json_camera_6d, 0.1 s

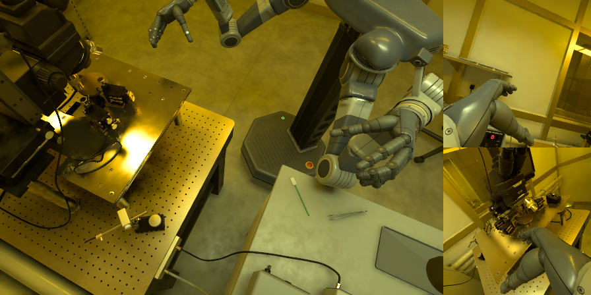R -160 -342 814, 10 99 7, -99 10 -2, 96, tips 15 -12 123, 21 106 124, 4 106 125, -13 107 122, -28 104 102. L 228 3 459, -94 30 18, 0 -54 84, 96, tips 15 12 123, 21 -106 124, 4 -106 125, -13 -107 122, -28 -104 102. Camera 1665, 2 -46 -89
{"right": {"position": [-0.160, -0.342, 0.814], "rotation": [0.028, 0.063, -0.998, -0.995, 0.101, -0.021], "gripper": 0.096, "thumb": [0.015, -0.012, 0.123], "index": [0.021, 0.106, 0.124], "middle": [0.004, 0.106, 0.125], "ring": [-0.013, 0.107, 0.122], "little": [-0.028, 0.104, 0.102]}, "left": {"position": [0.228, 0.003, 0.459], "rotation": [-0.348, -0.791, -0.503, -0.003, -0.536, 0.844], "gripper": 0.096, "thumb": [0.015, 0.012, 0.123], "index": [0.021, -0.106, 0.124], "middle": [0.004, -0.106, 0.125], "ring": [-0.013, -0.107, 0.122], "little": [-0.028, -0.104, 0.102]}}

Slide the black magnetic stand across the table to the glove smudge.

{"right": {"position": [-0.160, -0.342, 0.814], "rotation": [0.028, 0.062, -0.998, -0.995, 0.100, -0.022], "gripper": 0.096, "thumb": [0.015, -0.012, 0.123], "index": [0.021, 0.106, 0.124], "middle": [0.004, 0.106, 0.125], "ring": [-0.013, 0.107, 0.122], "little": [-0.028, 0.104, 0.102]}, "left": {"position": [0.191, 0.008, 0.440], "rotation": [-0.392, -0.749, -0.534, 0.033, -0.591, 0.806], "gripper": 0.096, "thumb": [0.015, 0.012, 0.123], "index": [0.021, -0.106, 0.124], "middle": [0.004, -0.106, 0.125], "ring": [-0.013, -0.107, 0.122], "little": [-0.028, -0.104, 0.102]}}
